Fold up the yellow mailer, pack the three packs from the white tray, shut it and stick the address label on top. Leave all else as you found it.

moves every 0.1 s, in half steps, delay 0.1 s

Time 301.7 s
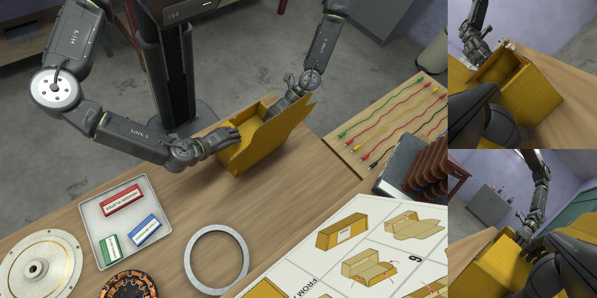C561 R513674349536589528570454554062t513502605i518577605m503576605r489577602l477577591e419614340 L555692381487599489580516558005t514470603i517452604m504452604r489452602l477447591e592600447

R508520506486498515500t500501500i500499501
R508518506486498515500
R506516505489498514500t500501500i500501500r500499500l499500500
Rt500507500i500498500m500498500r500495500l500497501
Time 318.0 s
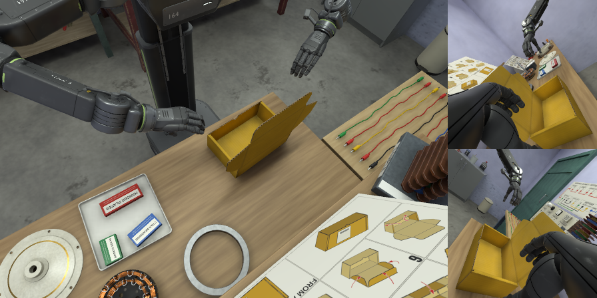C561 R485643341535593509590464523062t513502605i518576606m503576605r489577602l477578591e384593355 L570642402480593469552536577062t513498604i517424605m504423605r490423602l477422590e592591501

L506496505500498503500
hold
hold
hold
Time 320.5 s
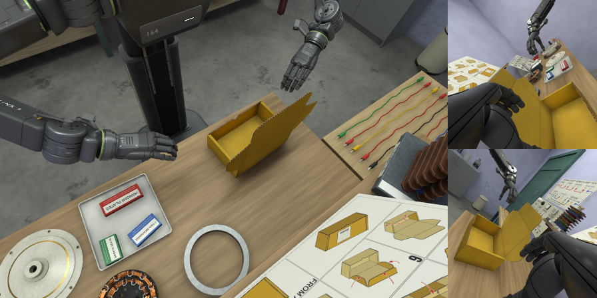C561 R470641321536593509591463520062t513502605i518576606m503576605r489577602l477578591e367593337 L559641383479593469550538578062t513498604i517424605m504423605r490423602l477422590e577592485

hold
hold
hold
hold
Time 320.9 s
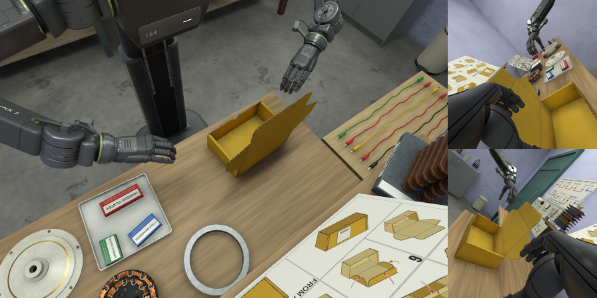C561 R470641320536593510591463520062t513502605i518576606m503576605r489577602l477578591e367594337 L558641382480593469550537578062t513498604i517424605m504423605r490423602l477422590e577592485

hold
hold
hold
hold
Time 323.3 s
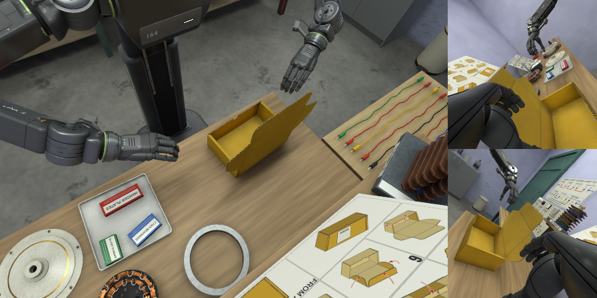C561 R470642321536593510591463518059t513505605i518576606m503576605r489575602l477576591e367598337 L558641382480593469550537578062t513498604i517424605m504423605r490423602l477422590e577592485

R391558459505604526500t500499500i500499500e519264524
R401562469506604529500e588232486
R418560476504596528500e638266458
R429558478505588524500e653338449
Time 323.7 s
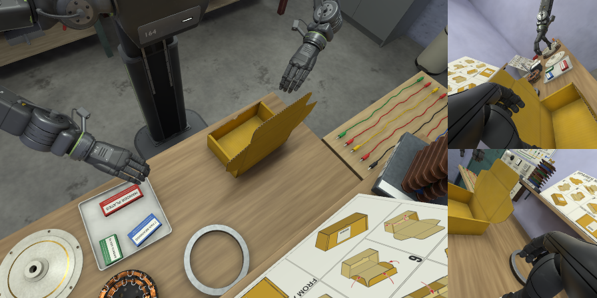C561 R453650313526596497590474466057t513505605i518575606m503575605r489575602l477576591e363574344 L557641382480593469550537578062t513498604i517424605m504423605r490423602l477422590e577591484

R430556473505582521500e623414455
R424558471505578521500e588466458
R428566476504568518500e561510455
R442582484504552515500e537546450
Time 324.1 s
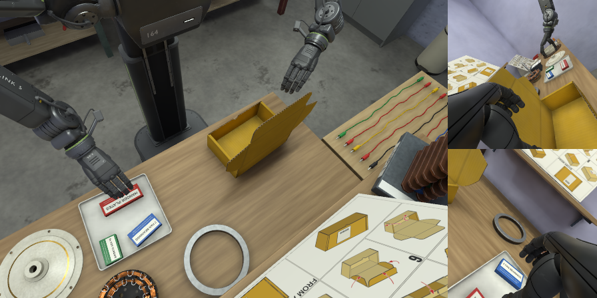C561 R443659309513599492569485429057t513505605i518574606m503575605r489575602l477576591e384555336 L558641382480593469550537578062t513498604i517424605m504423605r490423602l477422590e577591484

R461598489502534511500e519582447
R478612493e505606449
R487598498e499598462
R490564500
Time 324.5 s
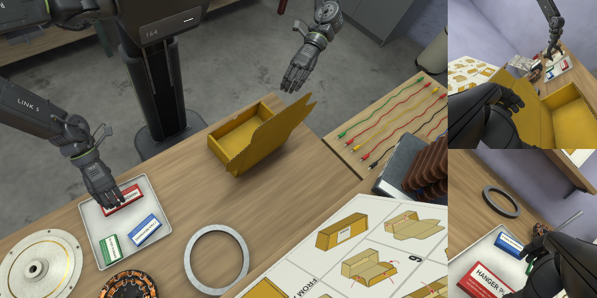C561 R437675307506599492555490417057t513505605i518574605m503575605r489575602l477576591e388565328 L558641382480593469550537578062t513498604i517424605m504423605r490423602l477422590e577591485

R493530502
hold
hold
hold
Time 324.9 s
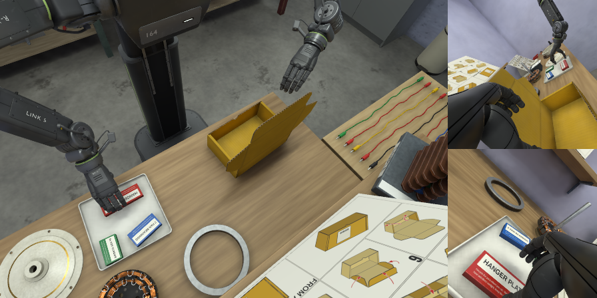C561 R436681307506599491555490417057t513505605i518574606m503575605r489575602l477576591e388573326 L558641382480593469550537578062t513498604i517424605m504423605r490423602l477422590e577591485

R500522500
R499544502
R499554502e502558487
R499550502e504550488
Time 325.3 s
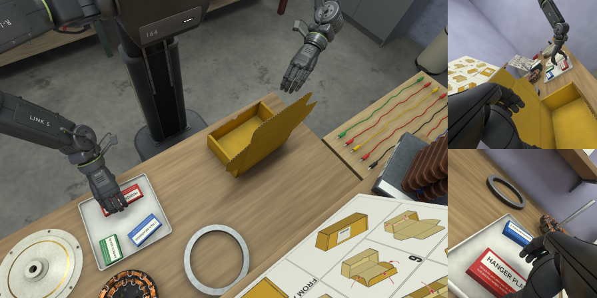C561 R437685307506599491555490417057t513505605i518574606m503575605r489575602l477576591e387576325 L558641382480593469550537578062t513498604i517424605m504423605r490423602l477422590e577591485

R497532500e506534492
R499516502
hold
hold
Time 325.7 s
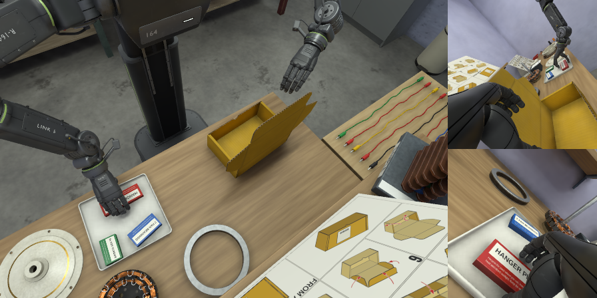C561 R436691307506599491555490417058t513505605i518574606m503575605r489575602l477576591e388583323 L558641382480593469550537578062t513498604i517424605m504423605r490423602l477422590e577591485

hold
Rt500502500i500498500m500497500r500497500l500496501
R498500503t500504500i500496500m500495500r500495500l500493501
Ri500496500m500495500r500495500
Rt500504500i500496500m500495500r500495500l500496500
Rt500504500i500496500m500495500r500495500l500497500
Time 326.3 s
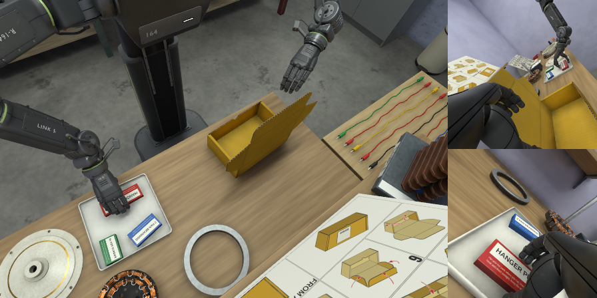C561 R436691307506599492555490417052t512507605i518571605m503570605r489571602l477570592e388583323 L558641382480593469550537578062t513498604i517424605m504423605r490423602l477422590e577591484

Rt500504500i500495500m500495500r500495500l500497500
Rt500505500i500495500m500495500r500495500l500497500
Rt500505500i500495500m500501500r500495500l500497500
Rt501500500i500495500r501500500l500497500
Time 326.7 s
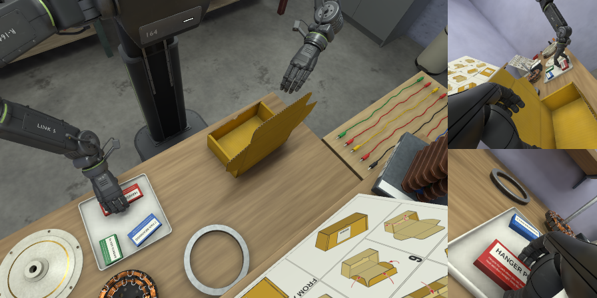C561 R436691307506599491555490417044t512510605i518566606m503566605r489566602l477567592e388583323 L558641382480593469550537578062t513498604i517424605m504423605r490423602l477422590e577591484

Rt500504500i500498500m500499500r500499500l500496500
Rt501513498i500494499m500495499r500498500
Rt501521497i500491498m500493499
Rt501522496i500489498m500494499r500497499
Rt501522496i500488498m500493499r500496499l500498500
hold
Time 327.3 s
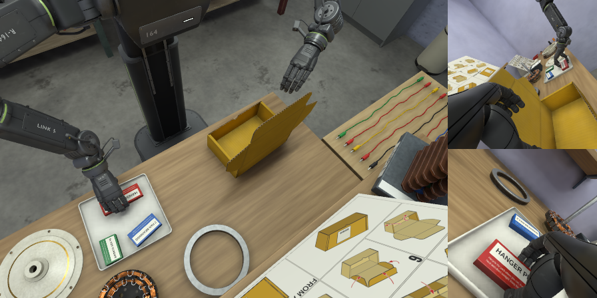C561 R436691307506599491555490417041t513512604i518564605m503565605r489565602l477561592e388583323 L558641382480593469550537578062t513498604i517424605m504423605r490423602l477422590e577591484

hold
Ri499488498e493504502
Re477514511
Re462518517
R497480500e450508527
R497450500e456474529
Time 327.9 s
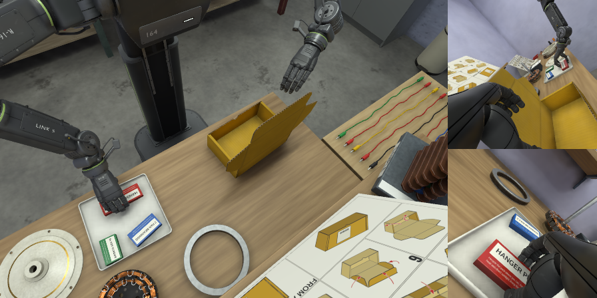C561 R436691307505599491555490417040t512512605i517564605m503564605r489564602l477560592e385584325 L558641382480593469550537578062t513498604i517424605m504423605r490423602l477422590e577591484

R502410501e473426530 Le500506500
R503376502e495384534
R512366511495494496500e500378540
R525374523490486490500e491398546
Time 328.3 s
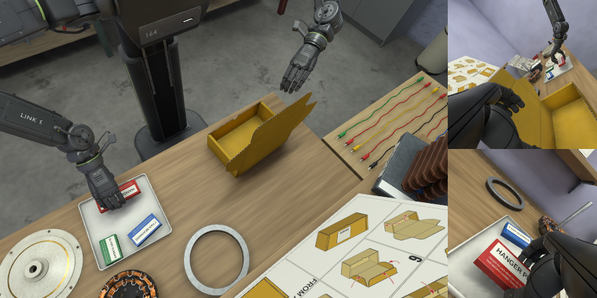C561 R437680307506599492555490417040t513511605i517564605m503564605r489564602l477560592e380576329 L558641382480593469550537578062t513498604i517424605m504423605r490423602l477422590e577592485

R551404545481472478500e469462539
R581440565473456465500e445538527
R605468583468442456500e428610519
R619484591464436451500e418670526
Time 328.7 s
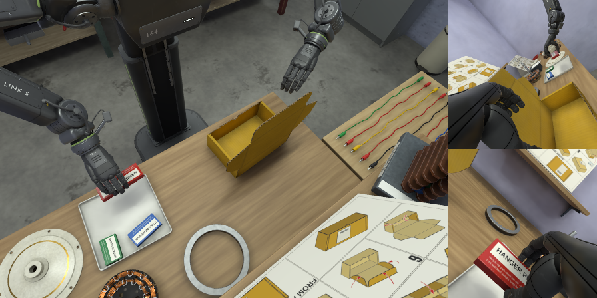C561 R444663312517597484564477426040t513511605i517564605m503564605r489564602l477560592e376566336 L558641383479593469550537578062t513498604i517424605m504423605r490423602l477422590e577592485

R616490589463436453500
R608492580463442453500e412756604
R601490575465444457500
R613492579469440465500
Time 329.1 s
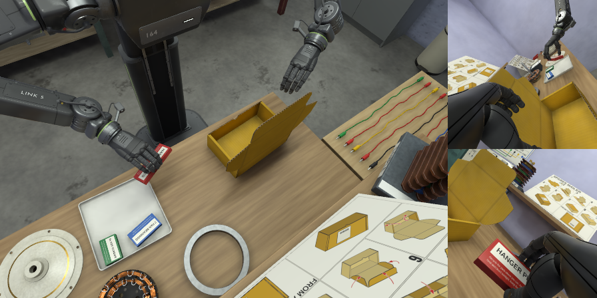C561 R464661326547586478575448458040t513511605i517564605m503564605r489564602l477560592e362597343 L558641382480593469550537578062t513498604i517424605m504423605r490423602l477422590e577592485

R624494585473438475500
R614496575480444490500
R593496559488454503500
R571498548492462514500t500523495
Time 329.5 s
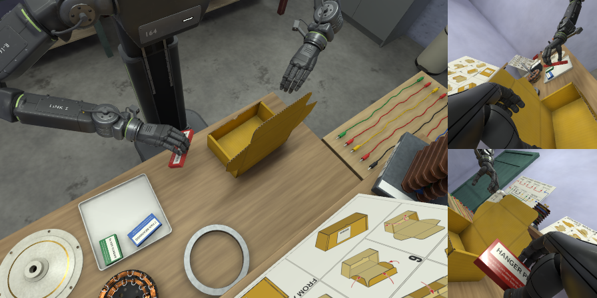C561 R483660338565574483574433491040t513511605i517564605m503564605r489563602l477560592e365624349 L558641382480593469550537578062t513498604i517424605m504423605r490423602l477422590e577592484

R559500541494468521500
R561500543495466526500
R570502547495462534500
R579504551494458538500
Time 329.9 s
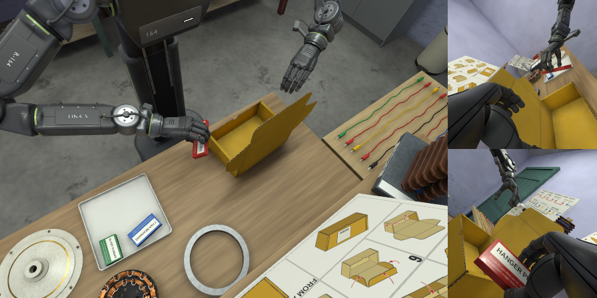C561 R495660346561579493579440509040t513512605i517564605m503564605r489564602l477560592e379620334 L558641382480593469550537578062t513498604i517424605m504423605r490423602l477422590e577592485

R590506560491454546500
R606508572491444553500
R618510575489440559500
R626512569486440559500
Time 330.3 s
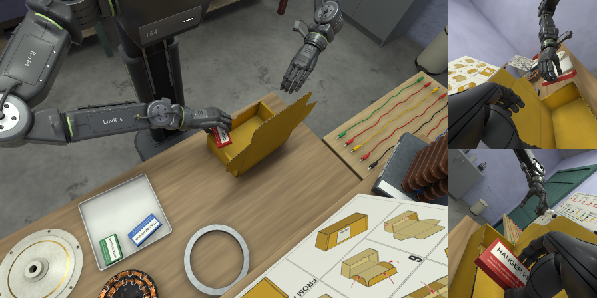C561 R510661356543590505585458532040t512512604i517564605m503564606r489563602l477560592e408605317 L558641382480593469550537578062t513498604i517424605m504423605r490423602l477422590e577592485

R620516539485452551500m501493498
R604526498487468535500e730372623
R579546471490482520500e645466590
R547572467e577548537
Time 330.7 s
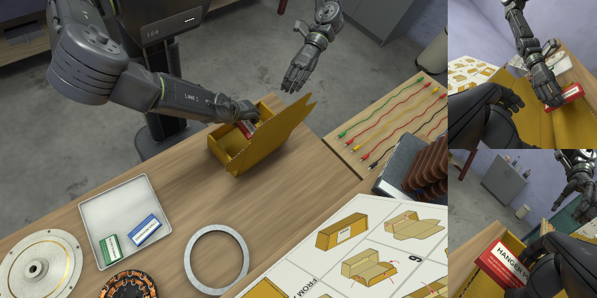C561 R529666364513599508580485558040t512512604i517564606m503565606r489563602l477560592e457573327 L559641383479593469550537578062t513498604i517424605m504423605r490423602l477422590e577592485

R523594475e536588505
R510606487
R501602498500500500500
R499584504
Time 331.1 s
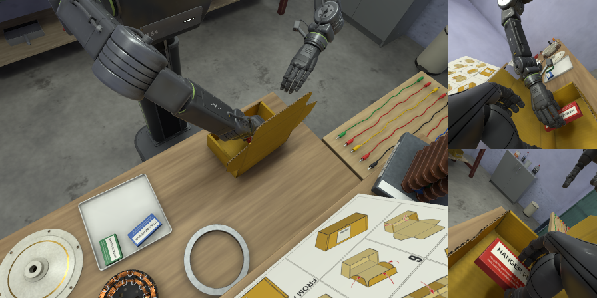C561 R535679359508599506578490562040t512512604i517564606m504565606r489563602l477560592e467582331 L558641382480593469550537578062t513498604i517424605m504423605r490423602l477422590e577592485

R496560505
hold
R494514501
hold
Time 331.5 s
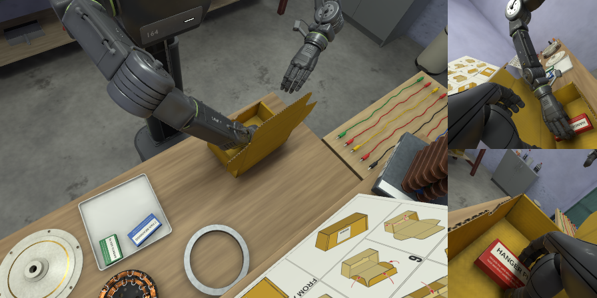C561 R535690360508599507578490562040t512512604i517564606m504565606r489563602l477560592e468593331 L558641383480593469550537578062t513498604i517424605m504423605r490423602l477422590e577592485

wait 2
Rt500518497i500490498m500494498r500498500
R497500500t500507499i500496499m500498499r500499500
Rt500499500i500501500m500501500r500501500
Rt500499500i500501500m500501500r500501500l500502500
Rt500499500i500502500m500502500r500502500l500503500
Rt500498500i500502500m500502500r500502500l500504500
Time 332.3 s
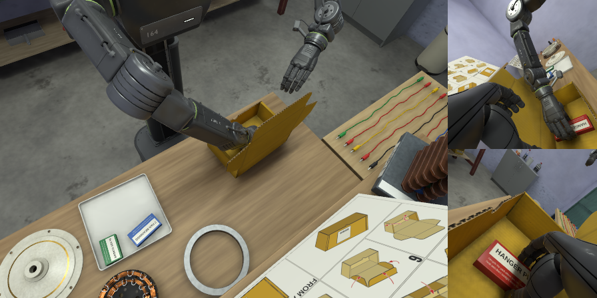C561 R535691359508599506578490562044t512510604i518566606m503566605r489565601l477561592e468593331 L558641383480593469550537578062t513498604i517424605m504423605r490423602l477422590e577592485

Rt500495500i500506500m500505500r500505500l500506500
Rt501493500i500507500m500506500r500508500l500512500
Rt501493500i500505500r500506501
Rl500507499
hold
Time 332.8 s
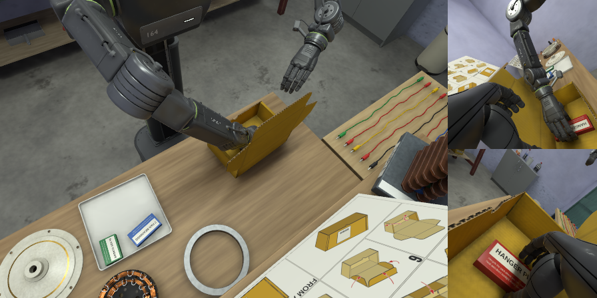C561 R535691359508599506578490562055t512505605i518573606m503572605r489573602l476574592e468593331 L558641383480593469550537578062t513498604i517424605m504423605r490423602l477422590e577592485

hold
R497498500
R497482500t501499500
R496460502
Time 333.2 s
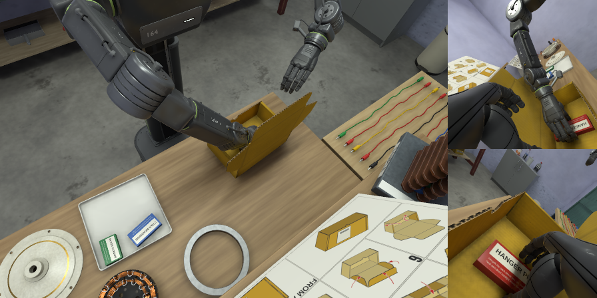C561 R535691359508599506578490562058t513503605i518573606m503573605r489573602l477573592e468593331 L558641382480593469550537578062t513498604i517424605m504423605r490423602l477422590e577592485

R495426504t500502500
R490398510
R475384527t499503500
R457384541500502500500
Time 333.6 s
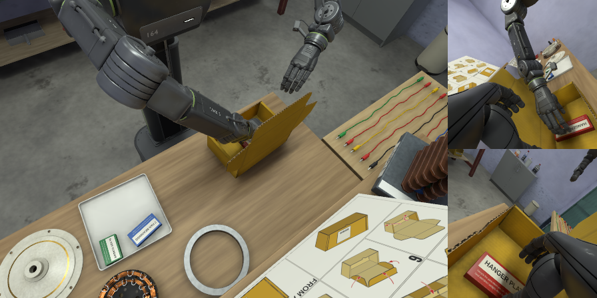C561 R534679360508599506578490562057t513504605i518573606m503573605r489573602l477573592e466585330 L558641382480593469550537578062t513498604i517424605m504423605r490423602l477422590e577592485

R434402528499506502500t500501500
R413426500498514503500
R394456458496522505500
R383478426494528505500
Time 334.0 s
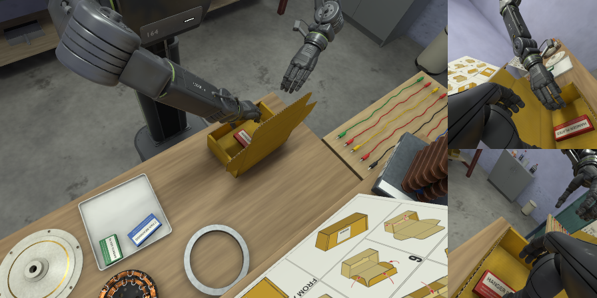C561 R524664363508600504581491558055t513505605i518573606m503573605r489573602l477573592e458569329 L558641383479593469550537578062t513498604i517424605m504423605r490423602l477422590e577592485

R399490425496526505500
R424496441496520505500
R447500458498514503500
R461500466498512503500
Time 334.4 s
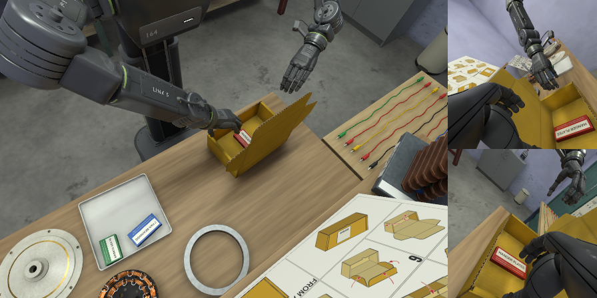C561 R509662352506600501588494546055t513505605i518573606m503573605r489573602l477573592e441565323 L558641382480593469550537578062t513498604i517424605m504423605r490423602l477422590e577592485

R463500470498512503500e456502489
R461500469498510503500e450506487
R459500467498510503500e450512487
R443500455498514503500e422518484
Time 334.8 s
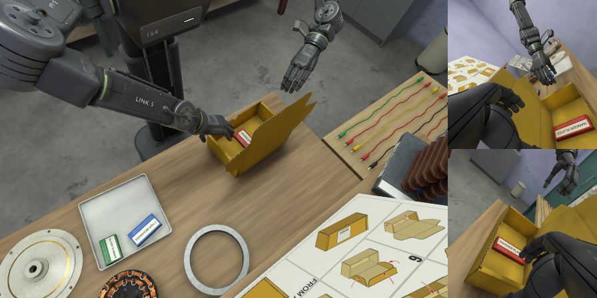C561 R504662347505600499591495540055t513505605i518573606m503573605r489573602l477573592e433565321 L558641383479593469550537578062t513498604i517424605m504423605r490423602l477422590e577592485

R420500430495526504500e384528486
R399498405494540505500e337550491
R387498387495552504500e312574505
R387496374496564505500e309594523
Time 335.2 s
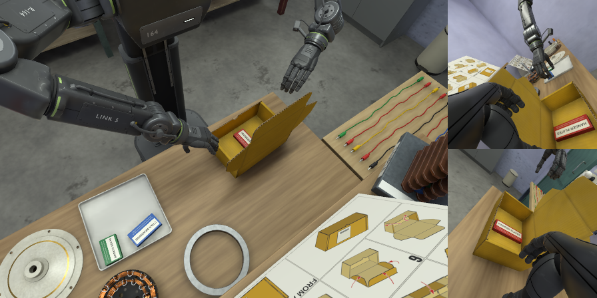C561 R491662335503600496597498526055t513505605i518573606m503573605r489573602l477573592e416570319 L558641383479593469550537578062t513498604i517424605m504423605r490423602l477422590e577592485

R392496367498574503500e324600539
R395494360498584503500e350596551
R399494355499590502500e382580552
R400496353499592502500e418556544
